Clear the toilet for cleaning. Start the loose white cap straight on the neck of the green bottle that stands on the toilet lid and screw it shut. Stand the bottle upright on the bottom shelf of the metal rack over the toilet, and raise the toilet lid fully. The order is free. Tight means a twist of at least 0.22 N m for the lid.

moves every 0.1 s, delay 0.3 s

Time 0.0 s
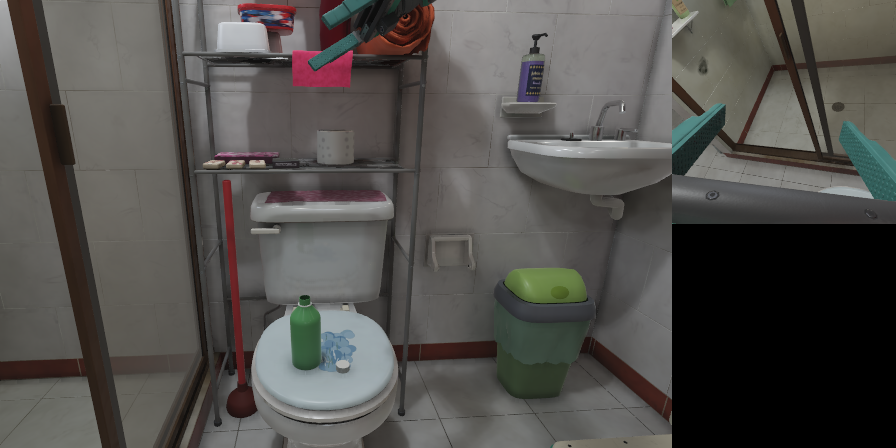C517 R490473449425550457477540589128e544401390

hold
R498507495508497500500
R496518488521493501497
R493530480533487501500
R492538475542482500497e505543432
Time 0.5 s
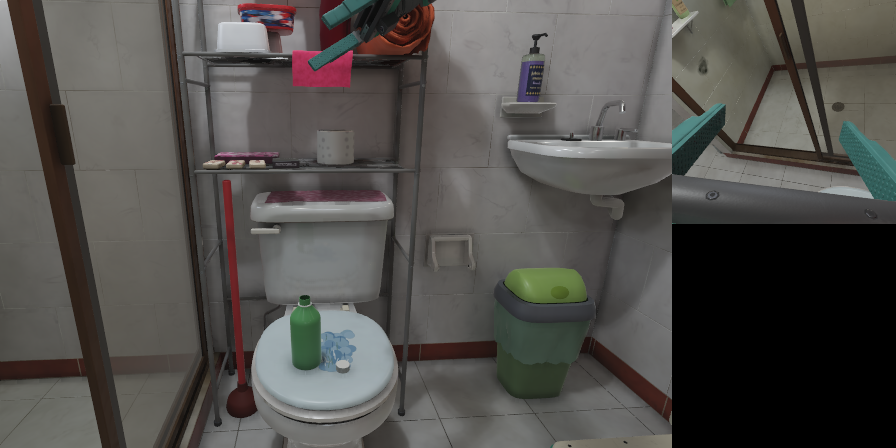C517 R490473449425551458476539589128e544401390

R490541473546478498500e512552425
R491540473546476496495
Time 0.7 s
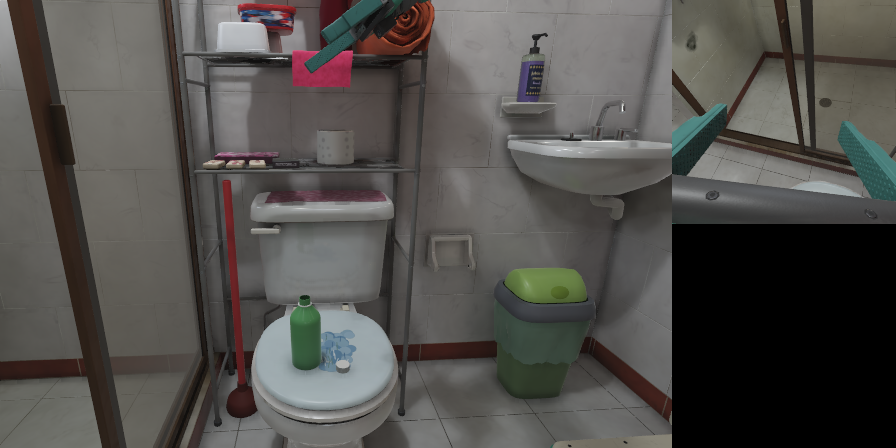C517 R489480445429561465466513593125e543409377

R492540474544475494500
R492539475541474493493
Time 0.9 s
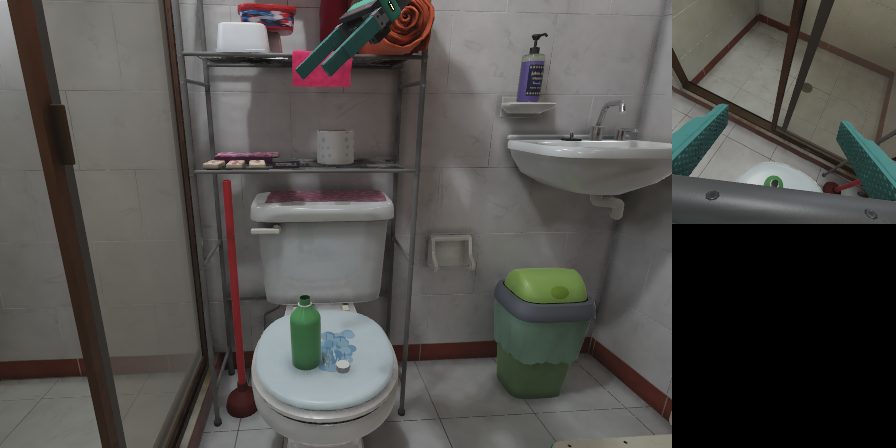C517 R487490439435572477450482585122e545420360

R494533481534477494500e528559459
R496524488524482496493
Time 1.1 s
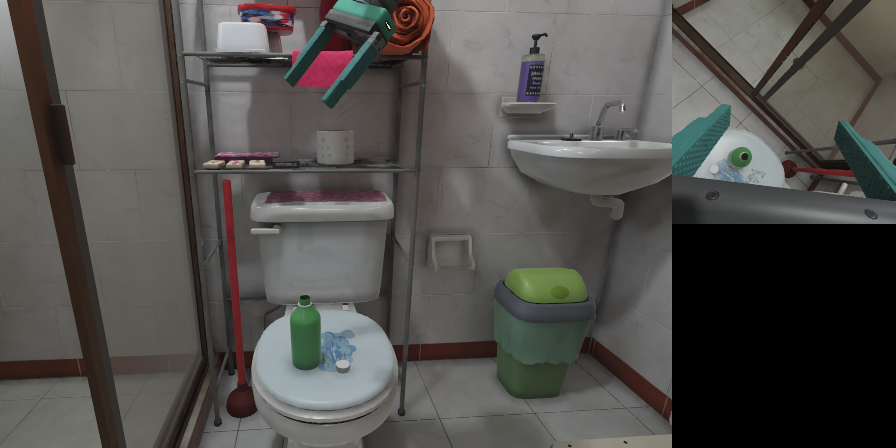C517 R485498433442581491434459563117e550435345

R499520495517484498500
R503520500514483500492
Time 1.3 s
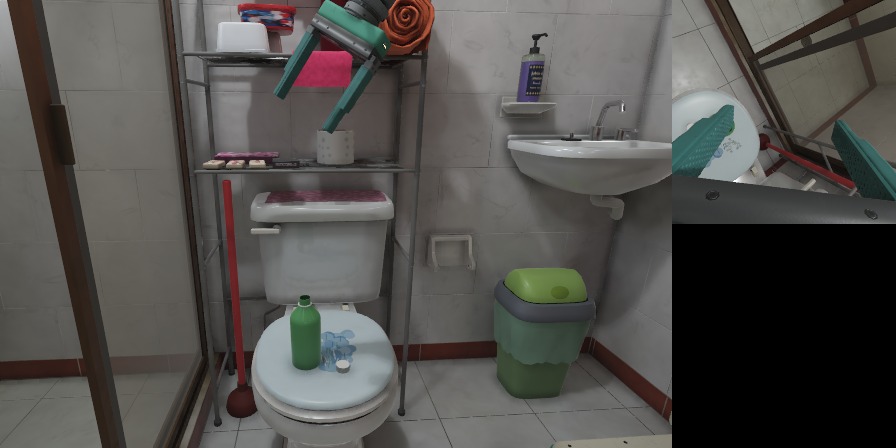C517 R483506428447585503422449537110e557449336

R507526505517477500500
R510536508522467498495
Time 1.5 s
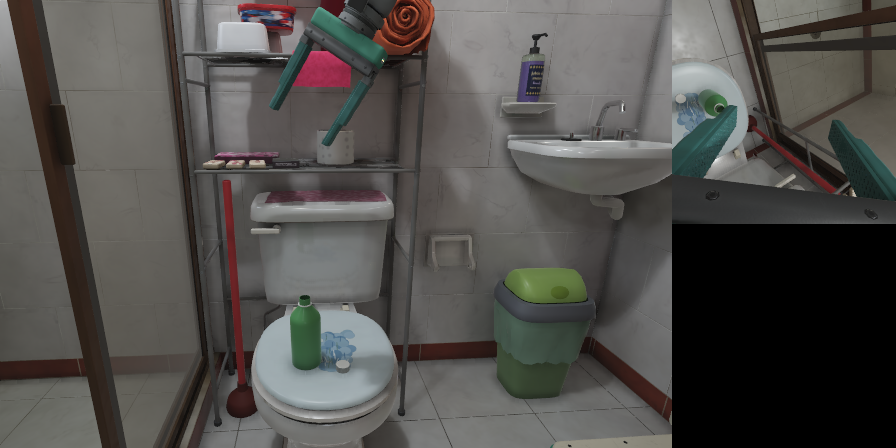C517 R483510427448585508417447520103e560457333

R512543510526461496500e517567514
R513545510528458495495e523570518
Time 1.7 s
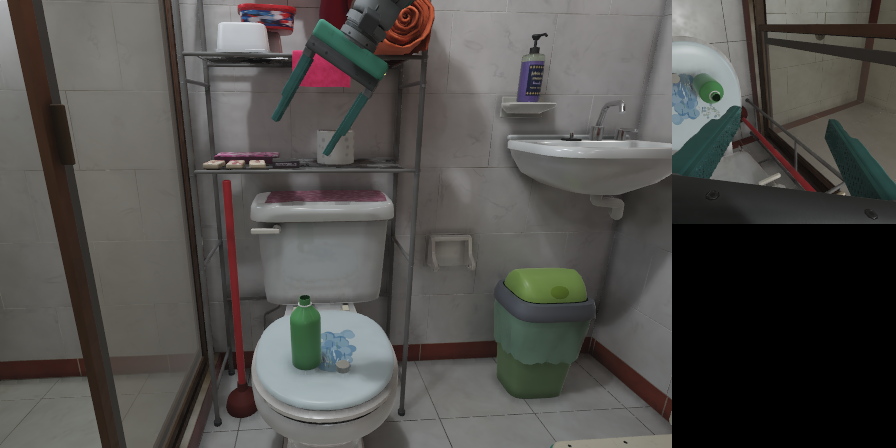C517 R484516428446584510416446498095e562466333

R513545509529457494500e529572523
R512545510529457493495e534571528
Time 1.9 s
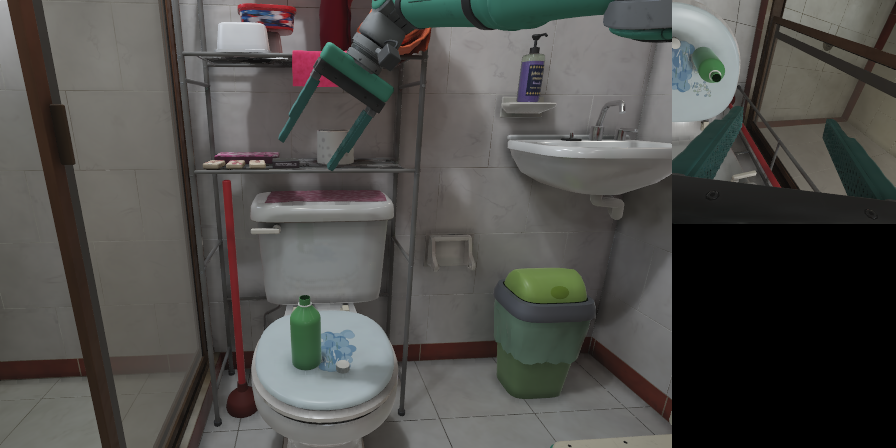C517 R487525430446583511420453463090e566481336

R511545510528457493500e538568533
R511546511528457494492e543564538
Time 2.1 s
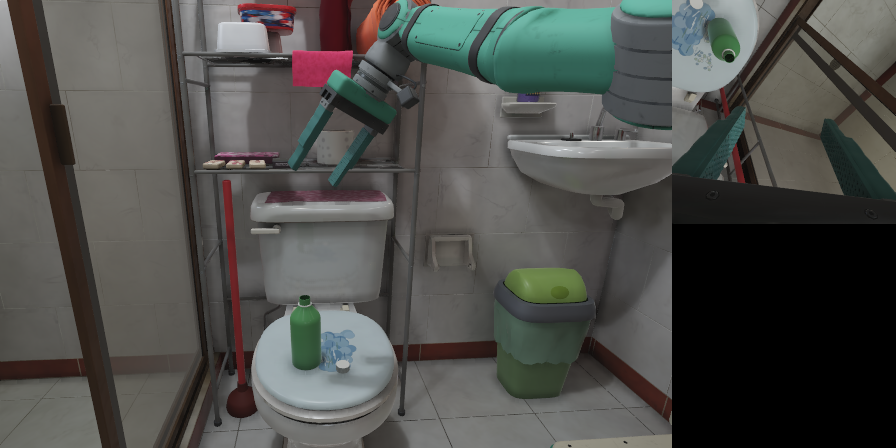C517 R489533432446584511431464438085e569489338

R511546510528456493500e546558542
R512546509527456492495e546551546
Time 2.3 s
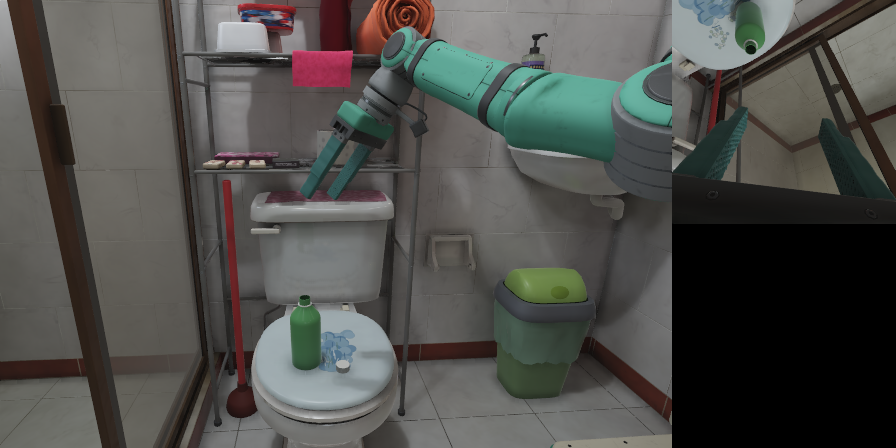C517 R492546434448584513462490408080e581513348

R511548508526456491500e544543548
R510550508525456489494e539534549
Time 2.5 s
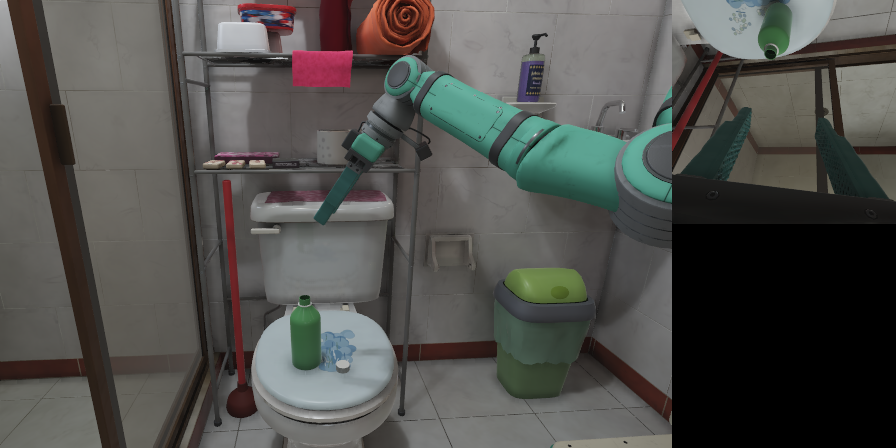C517 R495556437448584514494512401072e591526357

R510552506523455488500e530525545
R511554504520454486495e522516538
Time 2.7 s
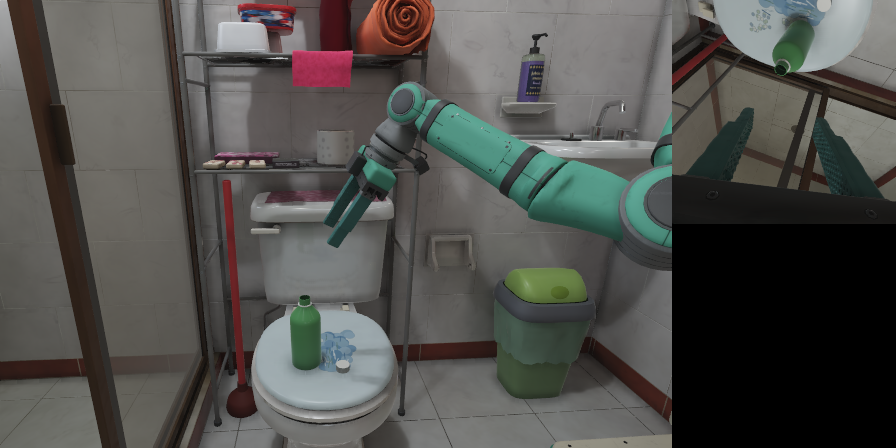C517 R497564438450585514520527406067e596531362

R511554502518455485500e510509529
R510555503515456483500e496502519
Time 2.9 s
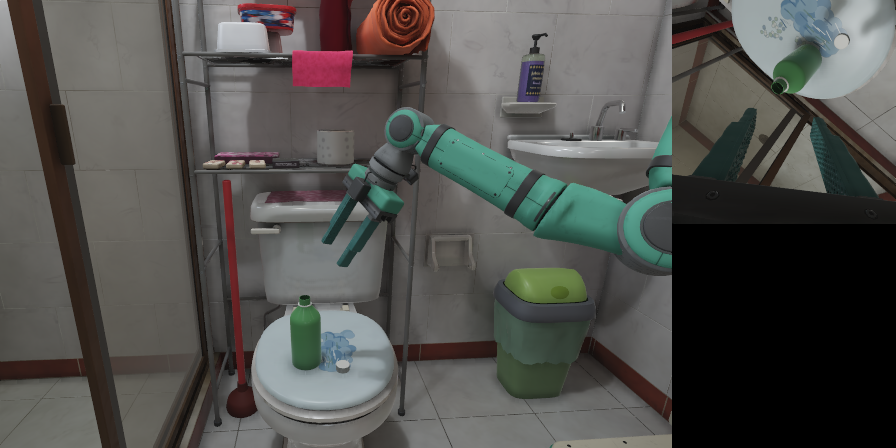C517 R499578440455588513561541432061e608541377

R507556502511457482500e482495513
R505555501507458482500e472491510
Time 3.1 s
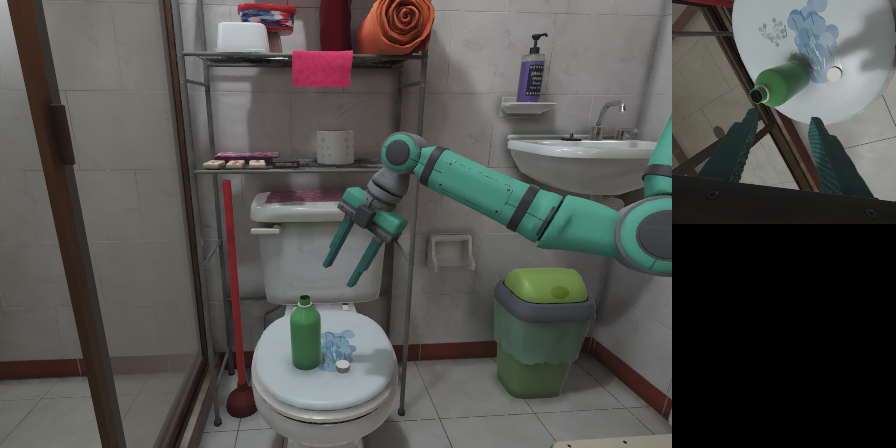C517 R502587440460591511580541455056e610543381

R503553501504459482500e465487511
R499550499502459483500e460483515
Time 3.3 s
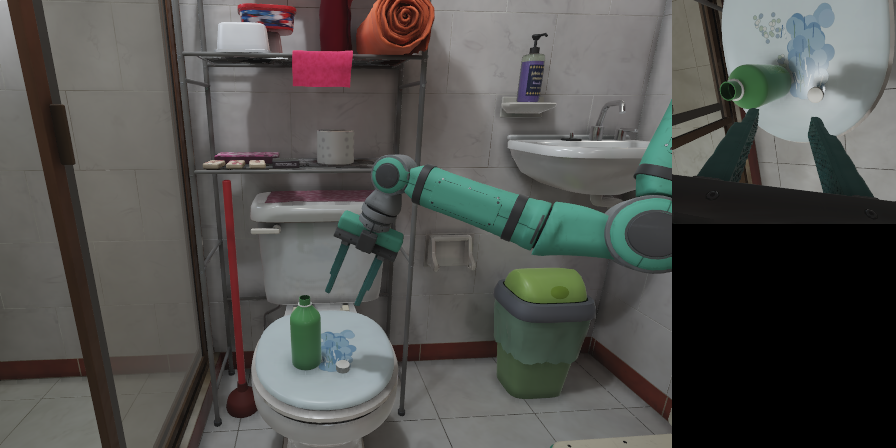C517 R504603440472596508596528497056e607542386

R498541498501465486500e464483516
R498531498499474490500e471485515
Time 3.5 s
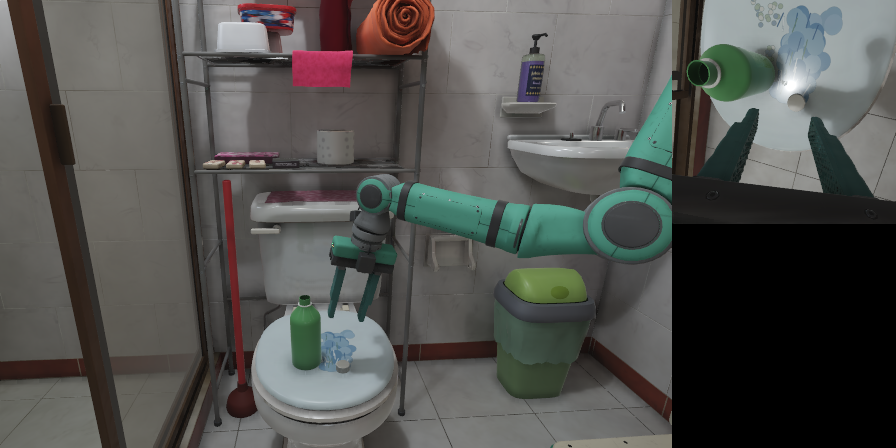C517 R505613441481598505596517520056e604541388

R499518499499484495500
R499506500
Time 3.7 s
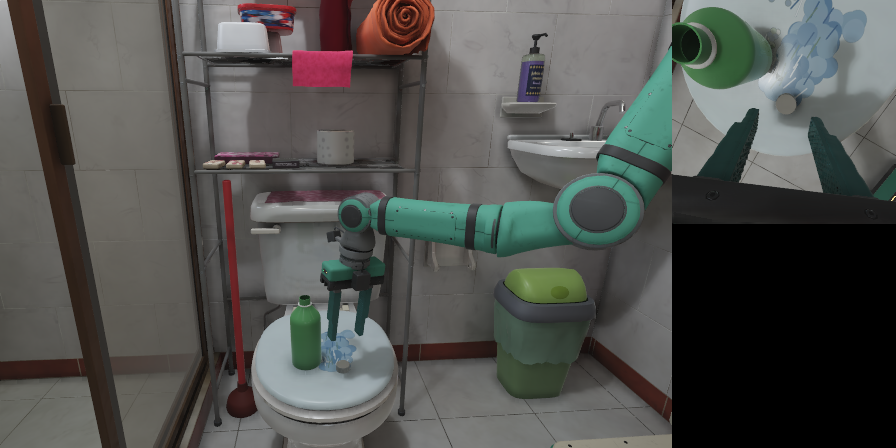C517 R505623441493600502587505549056e595537392

R500501499500499500500
R500500500
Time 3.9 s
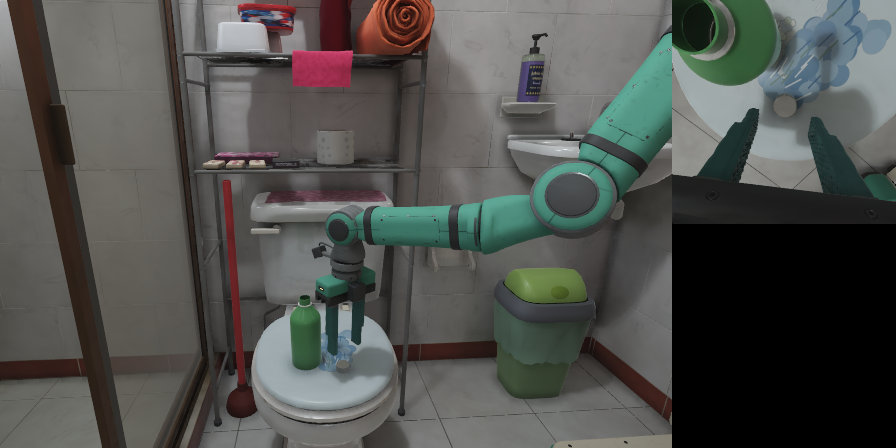C517 R504630441500600500577500564056e586533396

hold
R499506501
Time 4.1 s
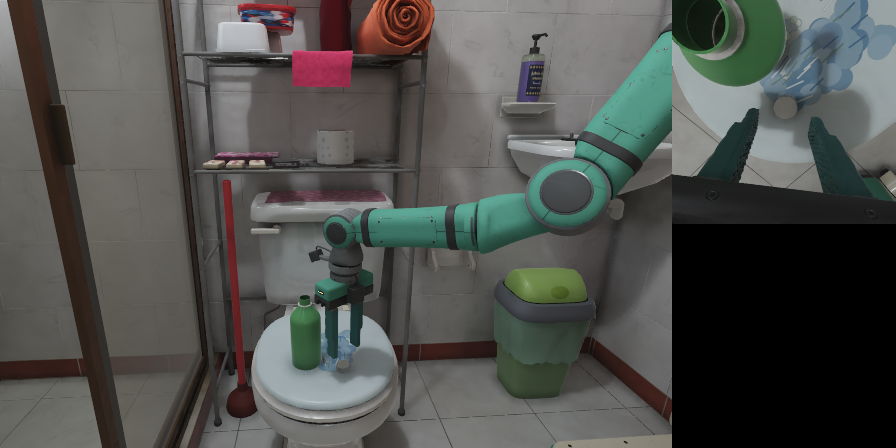C517 R504630440500600500576500565056e586533396

R499516503500501500495
R499521504
R499520502501500500495
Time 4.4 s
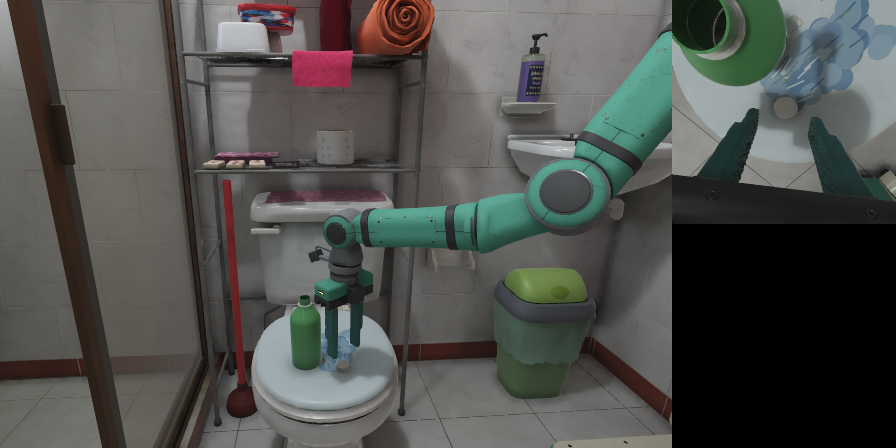C517 R504630440500600500576500565056e586533397

R499517501
R500515500
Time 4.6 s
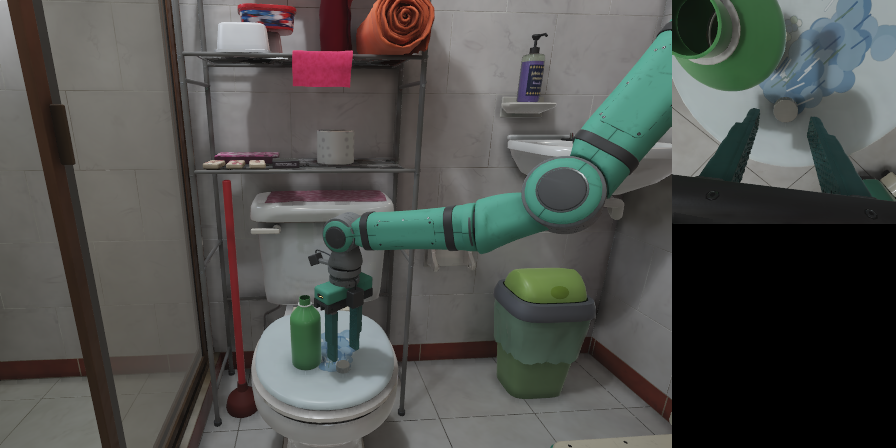C517 R504635441500600500576500565051e584531399

R500510500
hold
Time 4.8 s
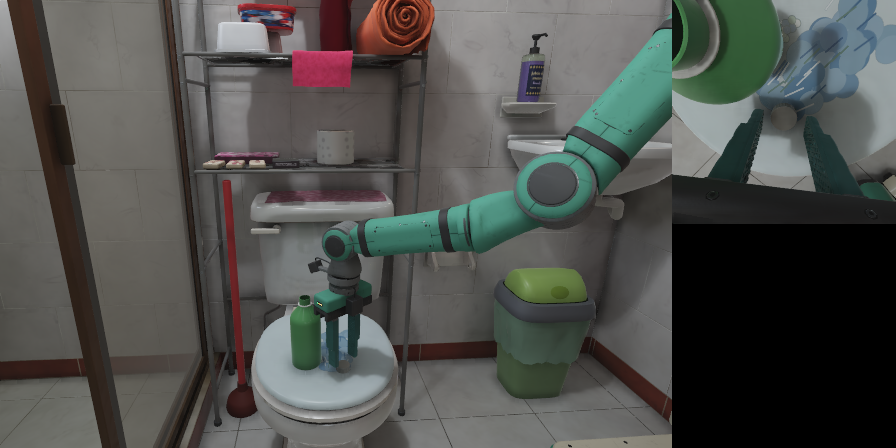C517 R504639442501600500576499565046e582530401

R500500500
R500500500500500500460
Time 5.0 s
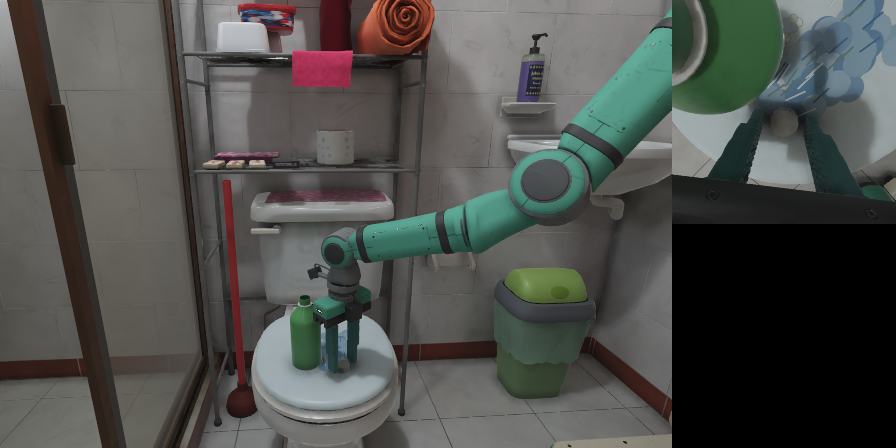C517 R504642441501600500576499565046e581530402

R500500500500500500460
R500500500500500500465
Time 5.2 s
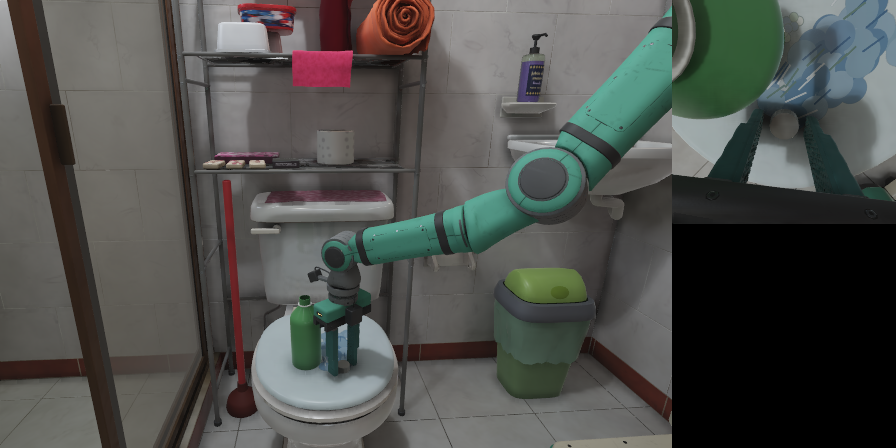C517 R504643442500600500576499565046e582530402

hold
hold
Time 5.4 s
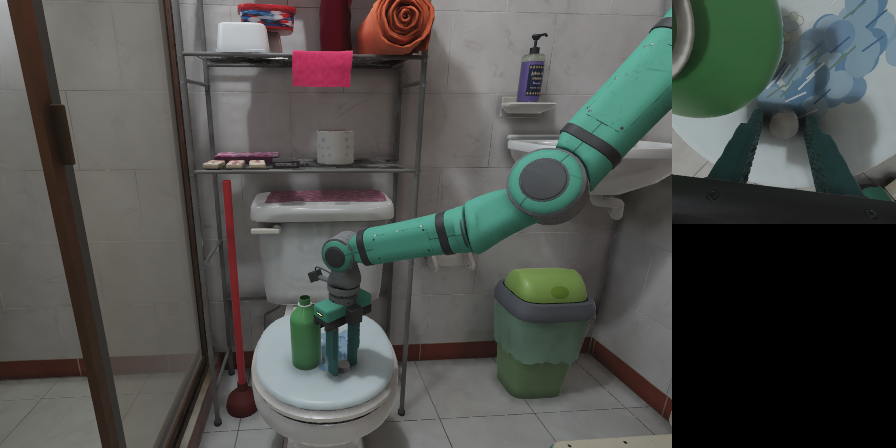C517 R504643442501600500576499565029e581530402

hold
R500488500
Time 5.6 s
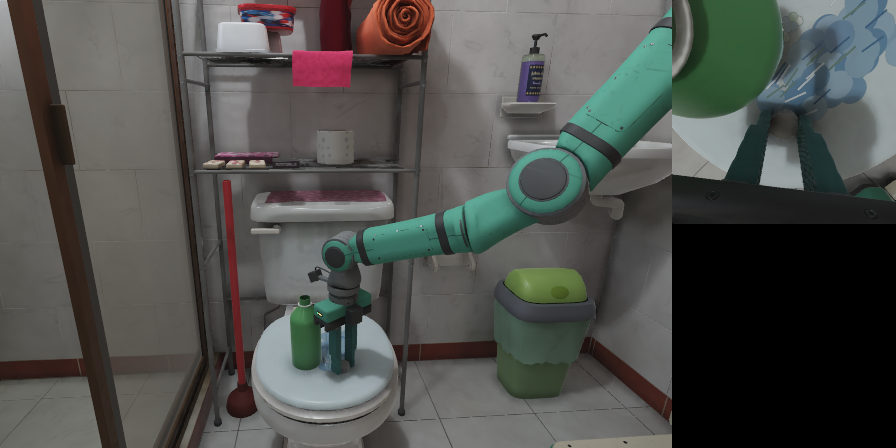C517 R504643442501600500576499565029e582530402

R500474500
R500462500500499500500e510506485
R499455500e507504486
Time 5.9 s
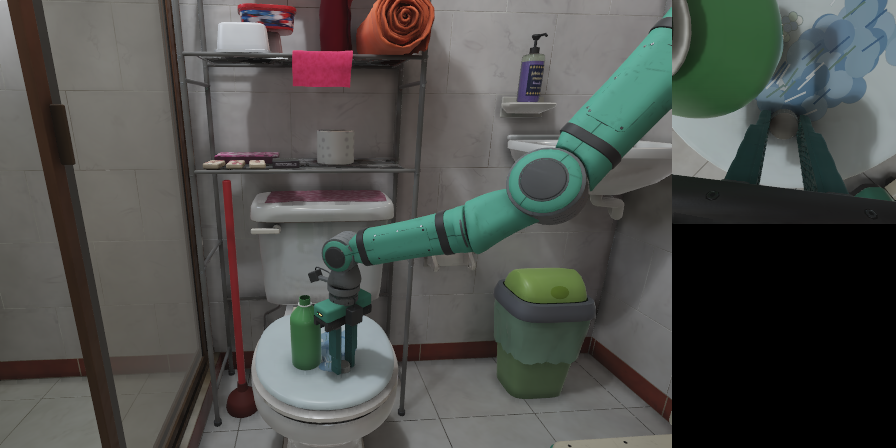C517 R504642442501600500576499565029e583531401

R496450500e502501489
R494449501499499499500e496497493
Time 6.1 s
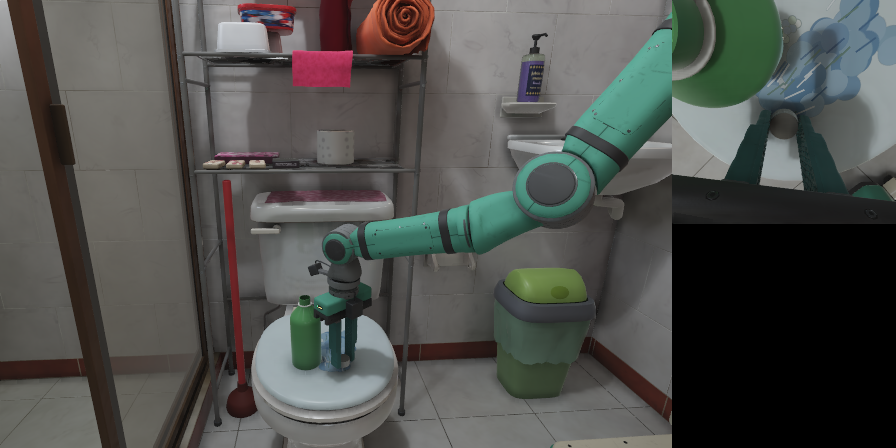C517 R504637442500600501576500565029e584532400

R490449501499498499500e489493495
R486451500e484489497
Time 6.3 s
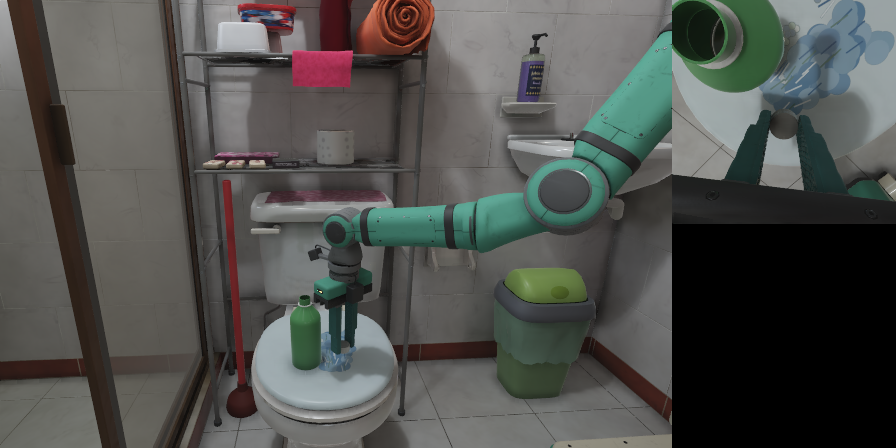C517 R503624442499600501576500565029e587533395

R479459501500498499500e477484500
R474470502
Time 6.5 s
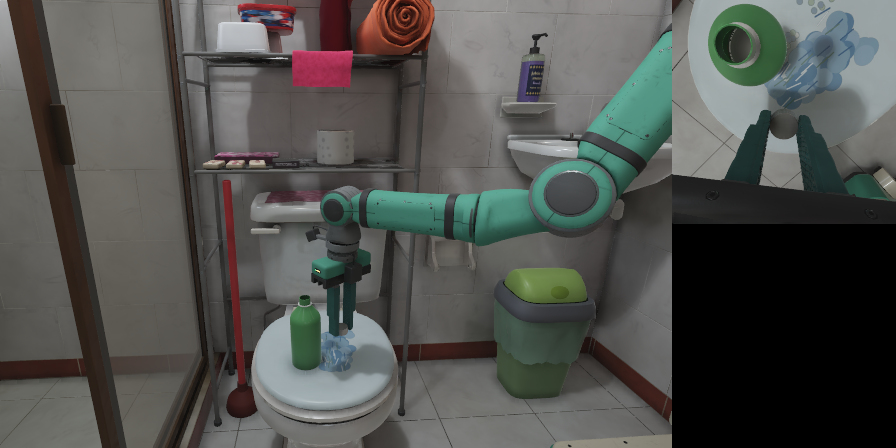C517 R502616442499600501575500566029e586533394

R474484502500499500500
R479495502
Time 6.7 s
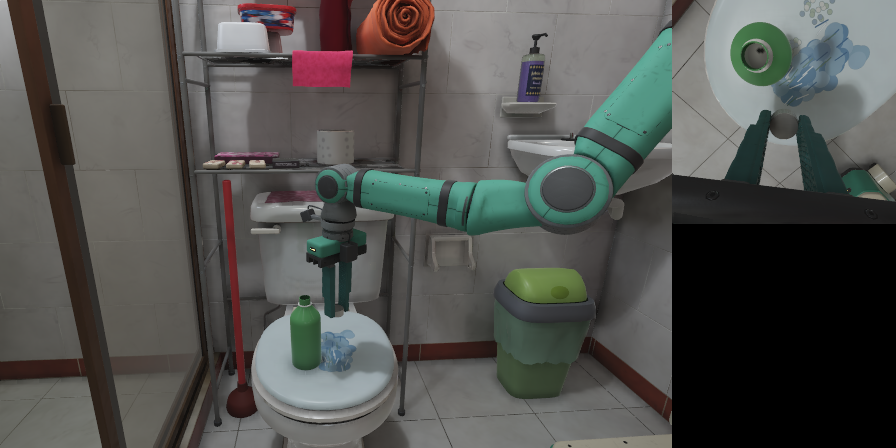C517 R498603442500600500574500567029e580529393

R488500501
hold
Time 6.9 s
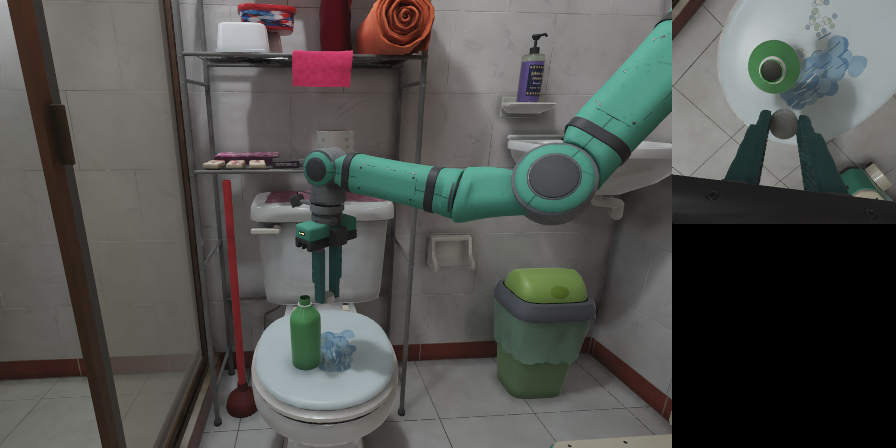C517 R492597443500600500573500568029e574524395

hold
hold
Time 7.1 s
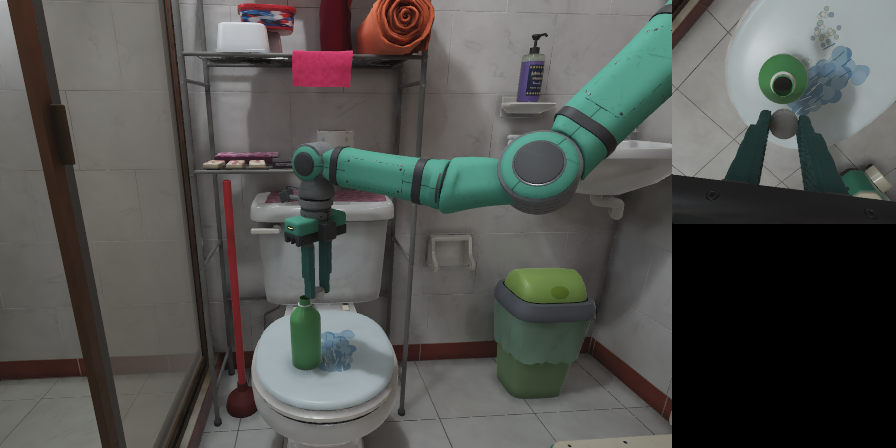C517 R488597443500600500573500568029e572522396

R494503506
R489505511
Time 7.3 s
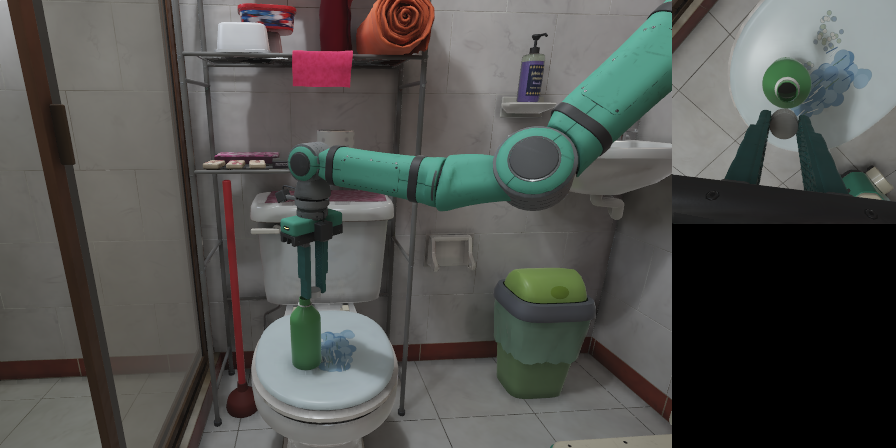C517 R487597443500600500573500568029e572522396

R488505512500499500500
R489505511500499500500
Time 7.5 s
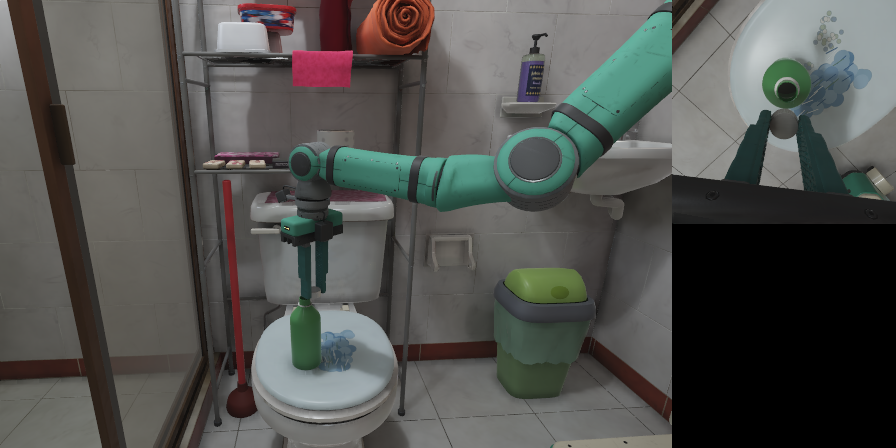C517 R487597443500600500573500568029e571521397

R493505507
R498505502
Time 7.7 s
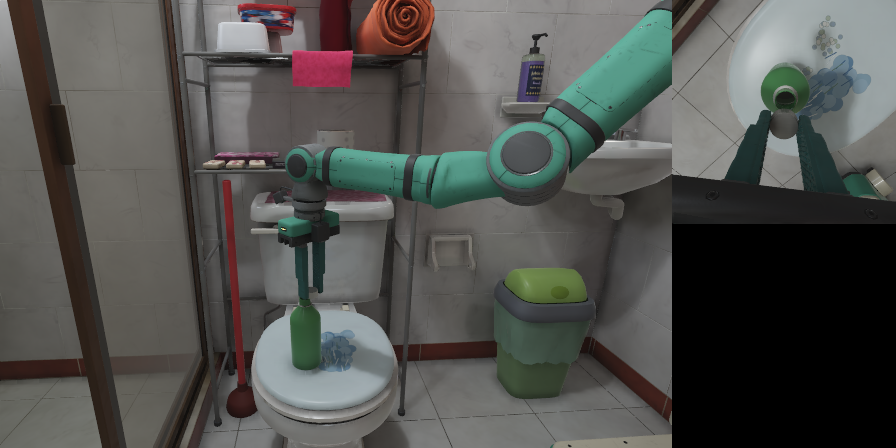C517 R484598446500600500573500568029e568519400

R500506500
R500507500
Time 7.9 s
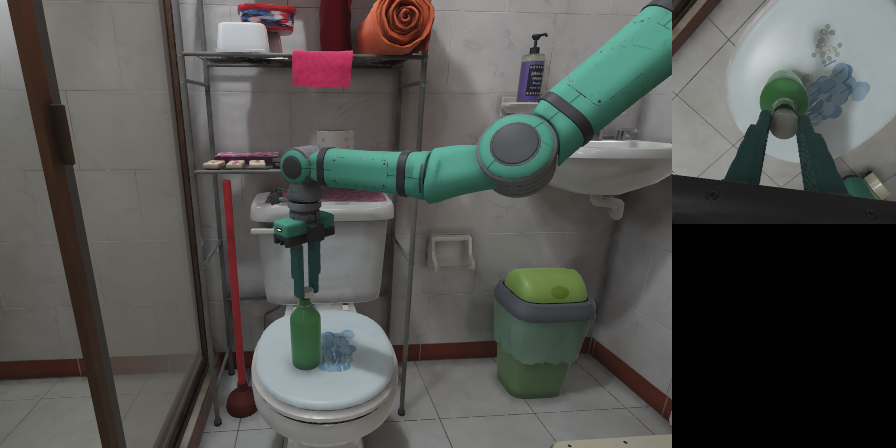C517 R483599448501600500573499569029e567517402

R500507500
R500506499500504500500
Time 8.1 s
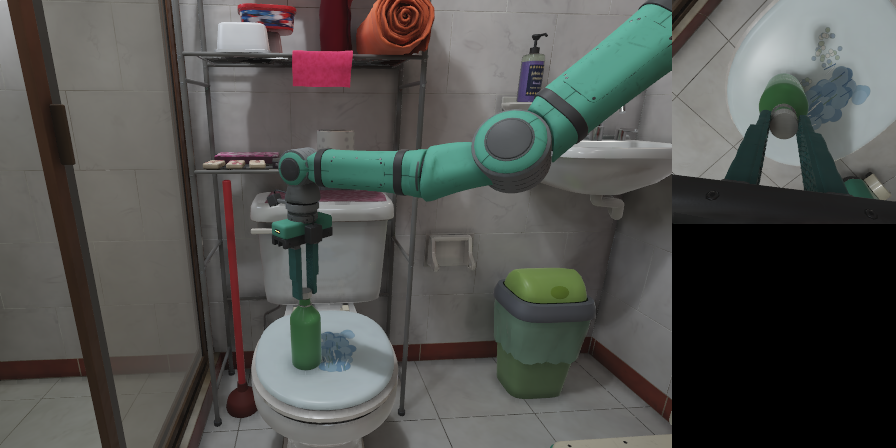C517 R482601449500600500573500569029e566517403

R499503500500524500500
R500503500500546501500e496496492
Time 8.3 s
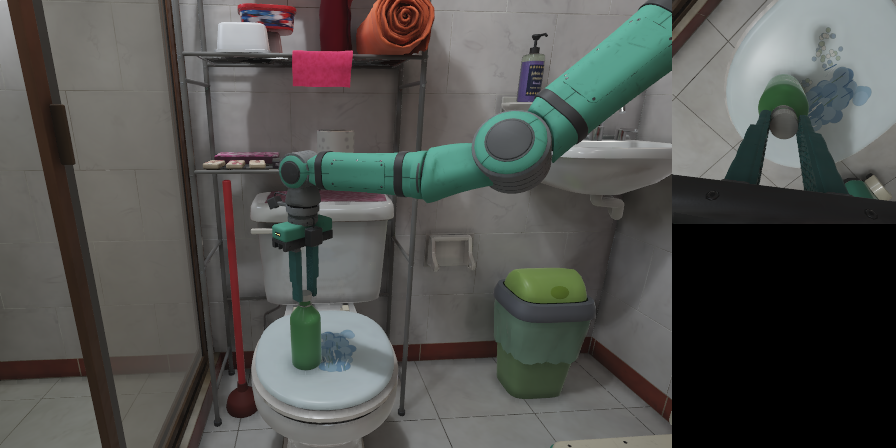C517 R482602449500600500573500569029e566517404

R500503499500555501500e496496489
R500504498500557501500e496496490
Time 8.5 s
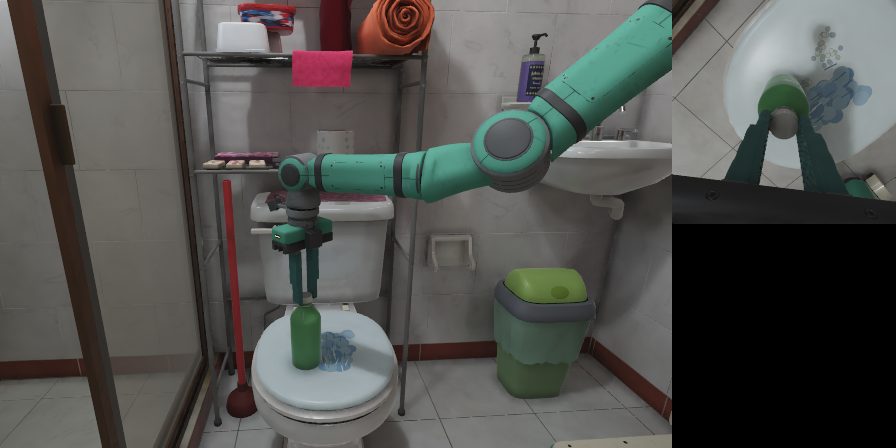C517 R482603449501600500578499563029e565516404

R500504499500557501500e496496492
R500504499500557501500e497496492
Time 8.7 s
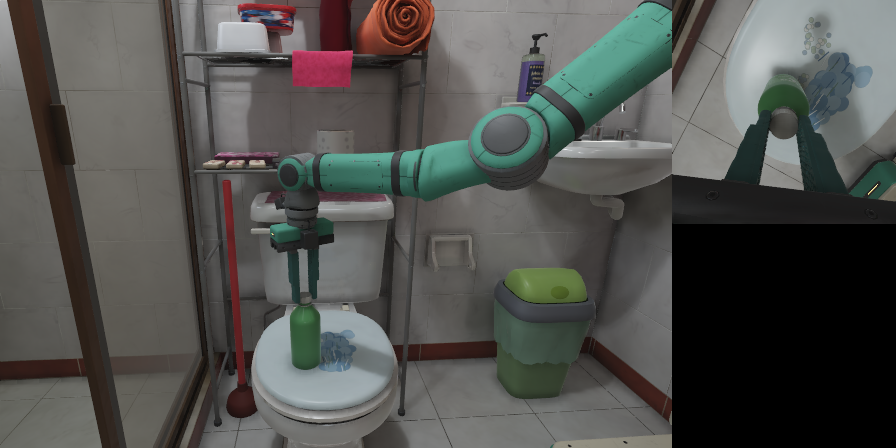C517 R482603449501600500596499528029e564514401

R500504499500558501500e497496492
R500505499500558501500e497496492
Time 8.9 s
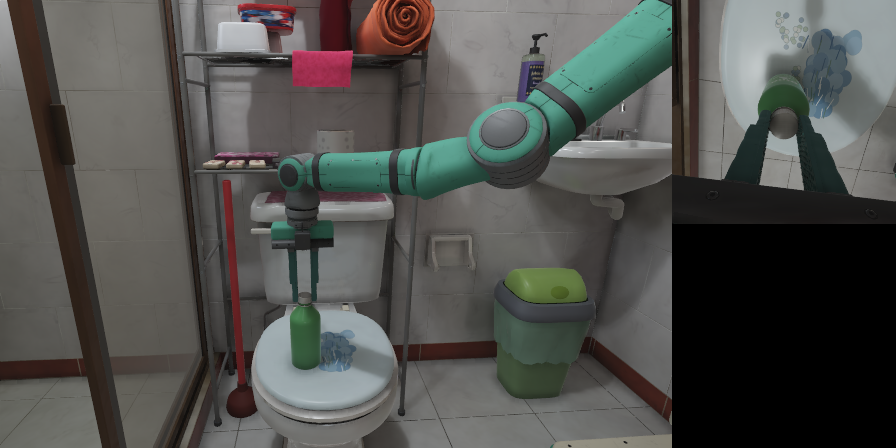C517 R482603449501600500599499486029e563513400

R501505500500557501500e497496492
R501505499501557501500
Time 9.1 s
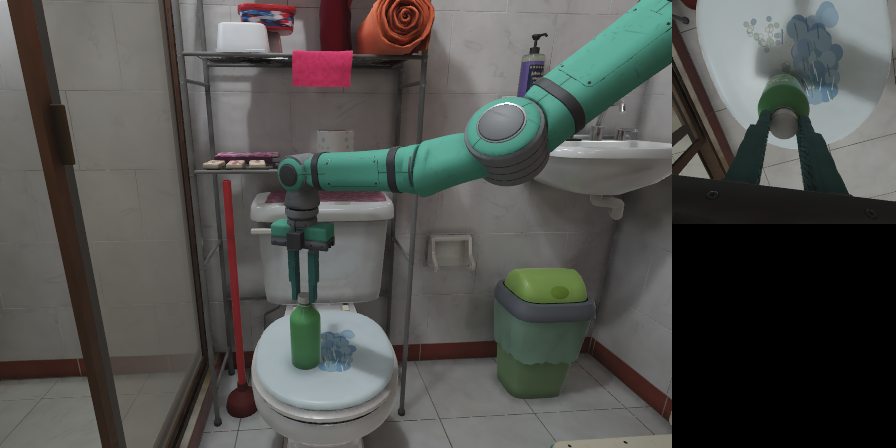C517 R482603449501600500584499445029e561511399

R501505499501557500500
R501506500500557500500
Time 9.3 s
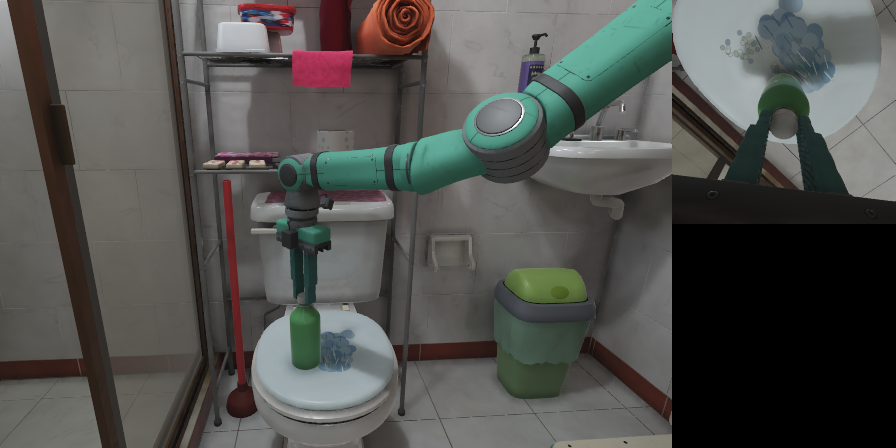C517 R482603449500600499552499415029e560510397

R501506500500558500500e495493495
R501506499501558500500e495493493
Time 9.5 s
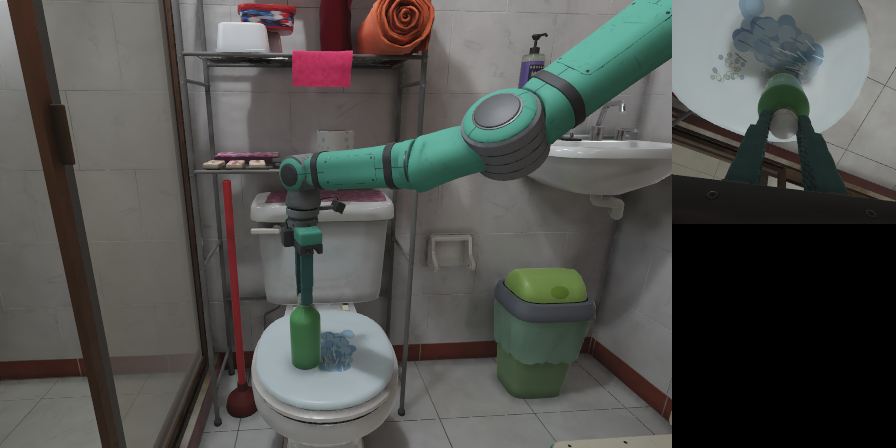C517 R482603448500600500523500403029e560510396

R502506499501557500500e496494494
R502506499500557500500
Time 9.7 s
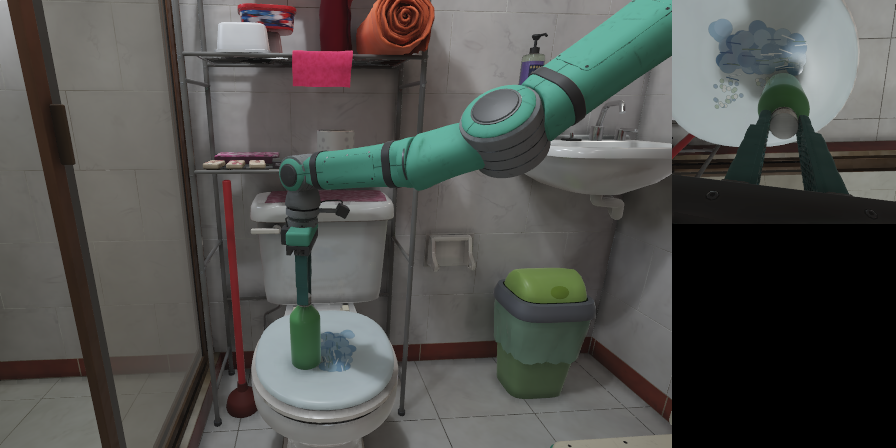C517 R482603449500600499469499405029e558507395

R502506499500557500500
R502506499500556500500
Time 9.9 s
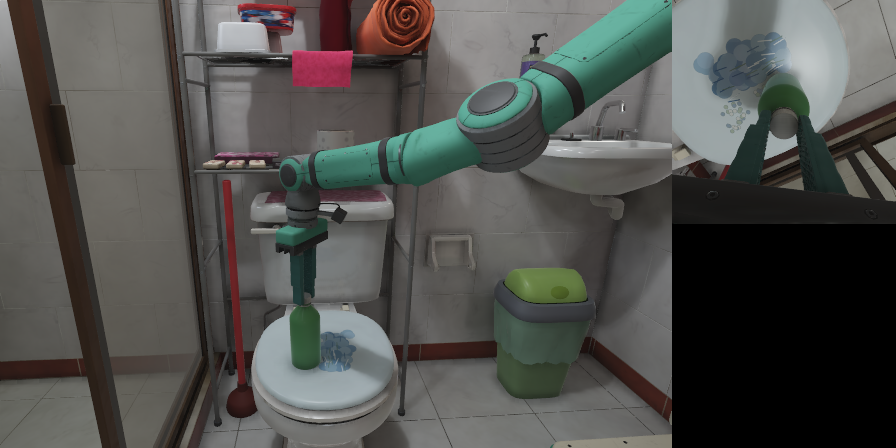C517 R482603449500600500431500427029e557505393

R502509499500551500500
R503512498499545500500e497495502
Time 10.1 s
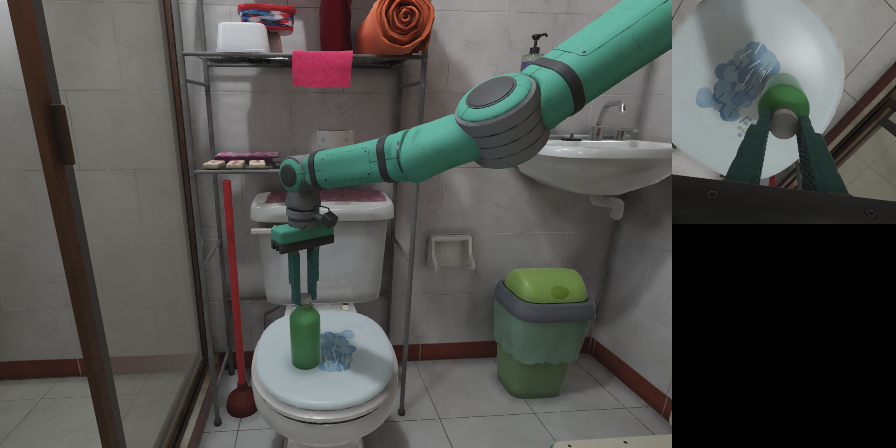C517 R482603449500600500407500463029e556504393

R504515498499542500500e498497502
R504518498500541500500e500500503
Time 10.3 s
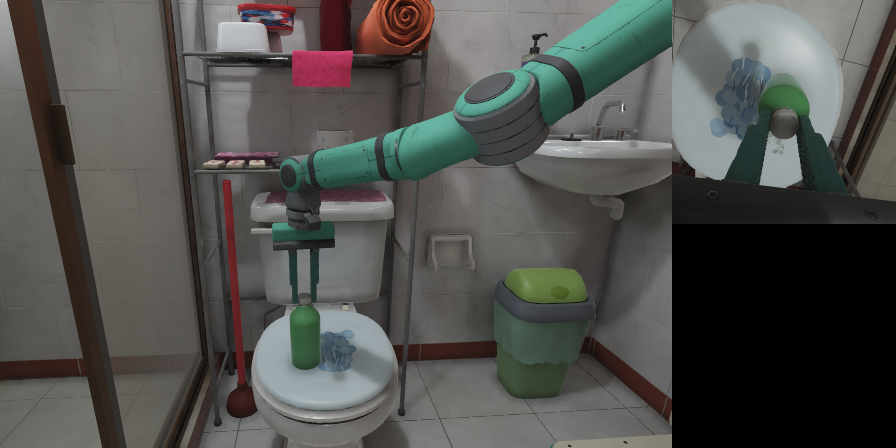C517 R482604449500600501400500494029e556504392

R504519498500541500500
R504518498499542500500
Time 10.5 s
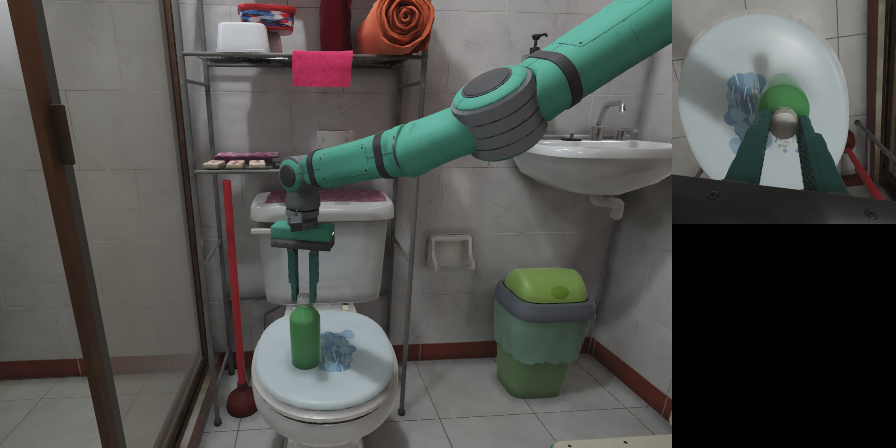C517 R482604449500600500407500535029e554501392

R505518498499543500500
R505518498500542500500
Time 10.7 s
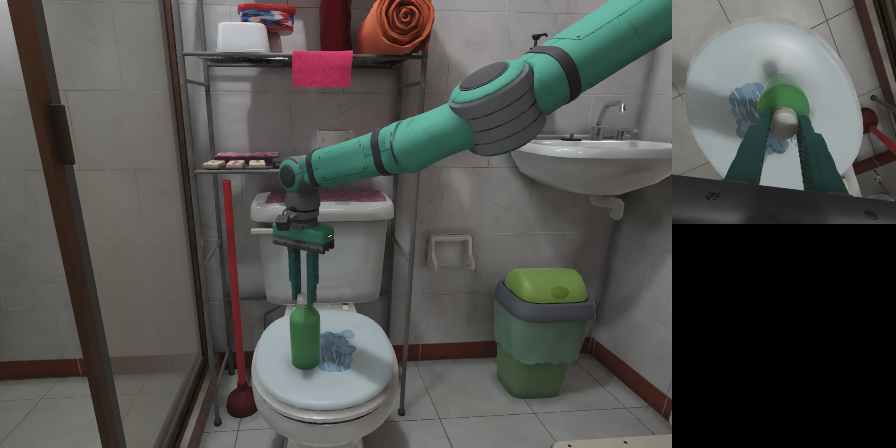C517 R482604449500600501421499562029e553500392

R505518498500542500500e500500504
R505518498499540500500
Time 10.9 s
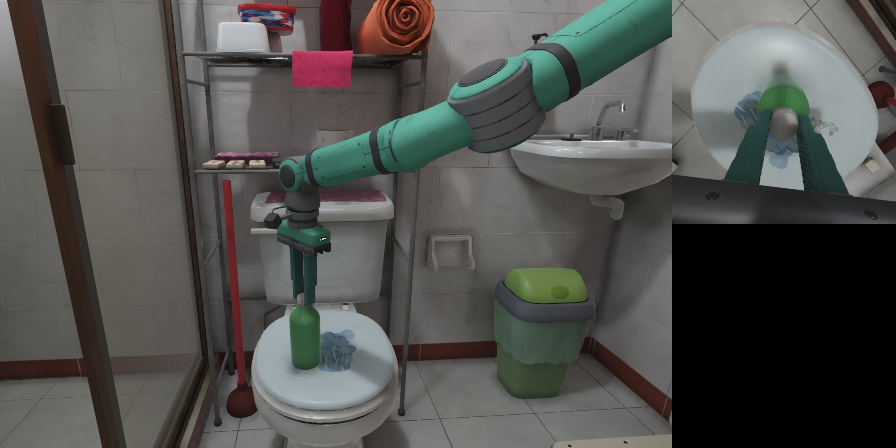C517 R482604449500600501445499583029e553499392

R505517499499525499500
hold
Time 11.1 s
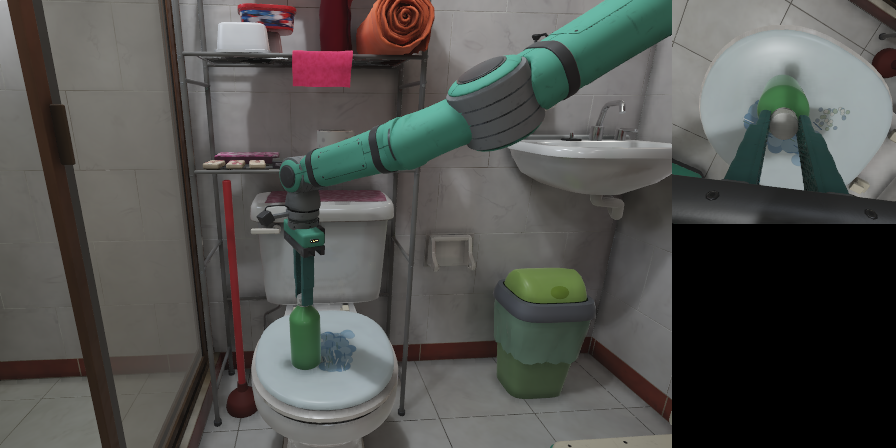C517 R482604449499600501473499596030e552498391

hold
hold
